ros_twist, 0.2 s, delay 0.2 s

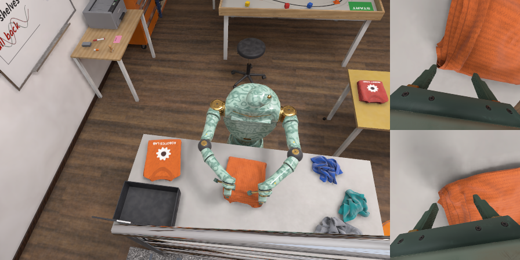R 616 -100 89, -9 0 -100, -100 1 9, 84. L 625 116 92, -9 1 -100, -100 -1 9, 84. Base. Camera 1176 -75 1766, -51 -17 -85, -18 98 -9

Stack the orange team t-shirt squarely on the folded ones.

right_twist: {linear: {x: 0.000, y: 0.000, z: 0.000}, angular: {x: 0.00, y: 0.00, z: 0.00}}
right_gripper: {position: 0.084}
left_twist: {linear: {x: 0.000, y: 0.000, z: 0.000}, angular: {x: 0.00, y: 0.00, z: 0.00}}
left_gripper: {position: 0.084}
cmd_vel: {linear: {x: 0.000, y: 0.000}, angular: {z: 0.00}}
